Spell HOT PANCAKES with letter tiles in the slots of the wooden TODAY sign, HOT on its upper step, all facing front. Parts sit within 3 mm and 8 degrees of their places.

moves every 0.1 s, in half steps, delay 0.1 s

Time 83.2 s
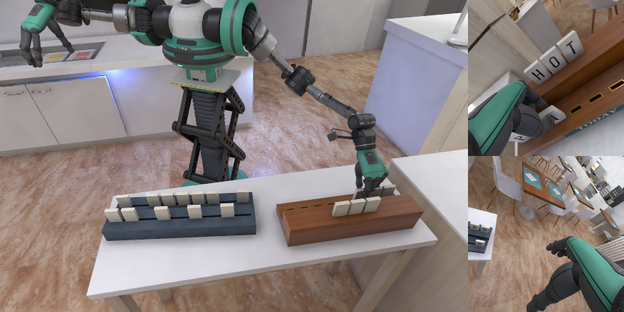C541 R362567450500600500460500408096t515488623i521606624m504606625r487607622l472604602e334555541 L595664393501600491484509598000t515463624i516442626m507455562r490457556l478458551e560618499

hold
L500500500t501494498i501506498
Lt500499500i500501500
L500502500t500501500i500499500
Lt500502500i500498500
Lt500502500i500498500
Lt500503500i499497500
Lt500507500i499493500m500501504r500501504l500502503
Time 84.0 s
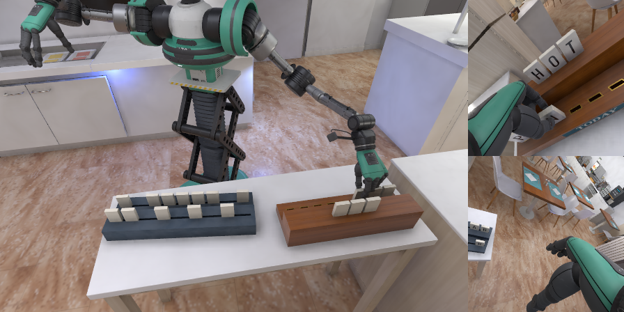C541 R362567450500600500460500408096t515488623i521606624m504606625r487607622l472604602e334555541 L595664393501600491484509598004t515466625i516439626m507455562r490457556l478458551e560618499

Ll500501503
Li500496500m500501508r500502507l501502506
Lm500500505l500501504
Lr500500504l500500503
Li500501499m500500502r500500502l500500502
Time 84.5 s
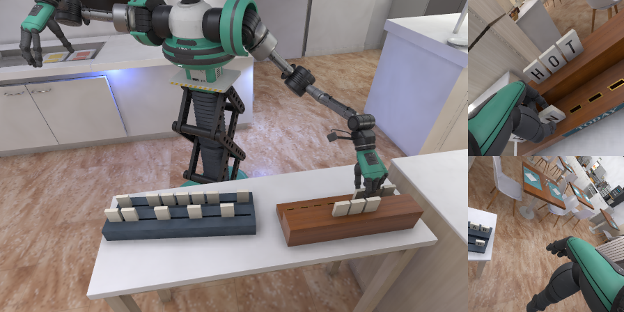C541 R362567450500600500460500408096t515488623i521606624m504606625r487607622l472604602e334555541 L595664393501600491484509598013t515473624i515432626m507456570r490459564l478460557e560618499

L500498500m500500502r500500502
hold
L500496500m499500502r500500502l501500501
Lm499500502
L500490500
L500478500l500501501
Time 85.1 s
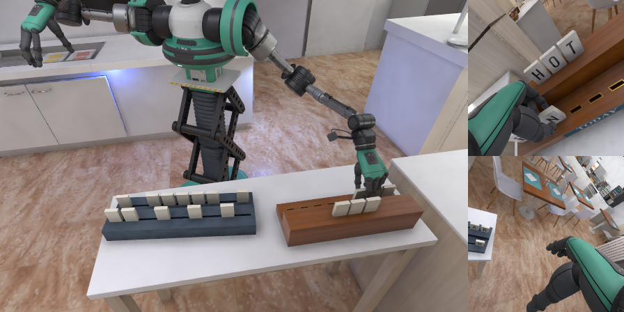C541 R362567450500600500460500408096t515488623i521606624m504606625r487607622l472604602e334555541 L595664393501600491484509598013t515473624i515433625m506457573r490459566l479460559e560618499

L498454500m500500501
L496430502
L482422500
L462430500e513488509
L436452501502502500500
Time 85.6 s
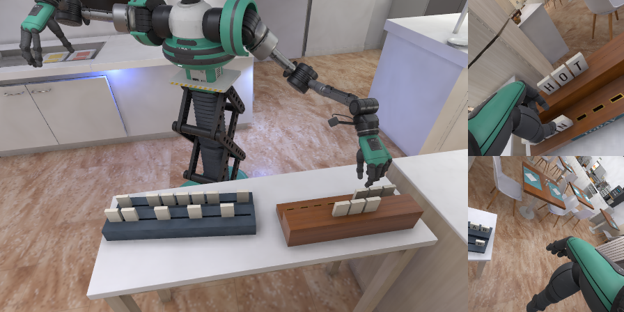C541 R362567450500600500460500408096t515488623i521606624m504606625r487607622l472604602e334555541 L591647393502600491484509598013t515473624i515433625m506457574r490459566l478461560e563615501

L409476500
L393490501502504502500
L387496502
L387498502502502500500
L387500502502502500500
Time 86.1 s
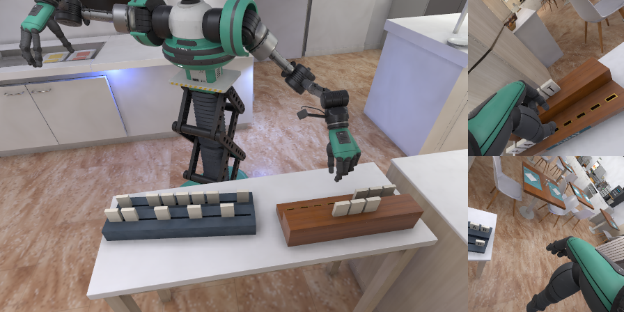C541 R362567450500600500460500408096t515488623i521606624m504606625r487607622l472604602e334555541 L563644394501600492486508599013t515473624i515433625m506457574r490459566l478461560e560619503

L387500502502504502500
L387500502502504502500e492506483
L387498500
L389498502502502500500
L389498502504504502500
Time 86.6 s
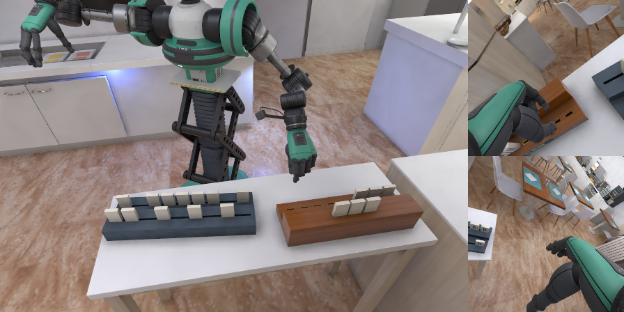C541 R362567450500600500460500408096t515488623i521606624m504606625r487607622l472604602e334555541 L536644394501600494488507599013t515473624i515433625m506457574r490459566l478461560e558621500

L387498502
L387498502502504500500
L387500502
L387500502502502500500
L387498502502502502500
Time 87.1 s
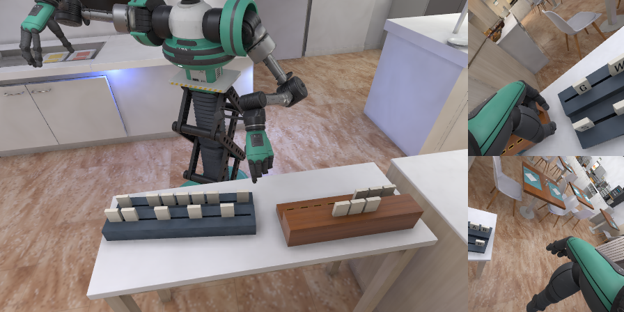C541 R362567450500600500460500408096t515488623i521606624m504606625r487607622l472604602e334555541 L506644395501600496491504599013t515473624i515433625m506457574r490459566l478461560e551624488

L389498502502504502500
L387500502
L387498502502504500500e431510452
L387498502e427508454
L389498502502502500500e422506461
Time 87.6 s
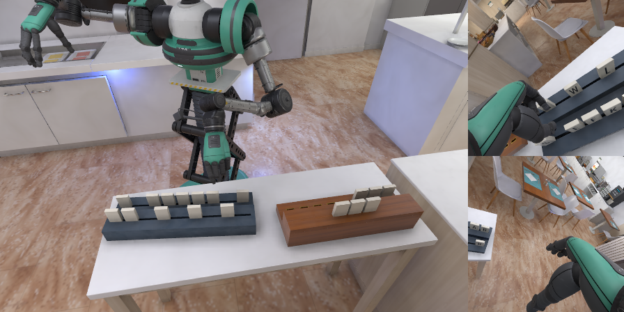C541 R362567450500600500460500408096t515488623i521606624m504606625r487607622l472604602e334555541 L475644395501600498493502600013t515473624i515433625m506457574r490459566l478461560e535628475

L389500504502504502500e417506467
L387502504e417502471
L389508504500502500500
L391516502500502500500
L393526503502504500500
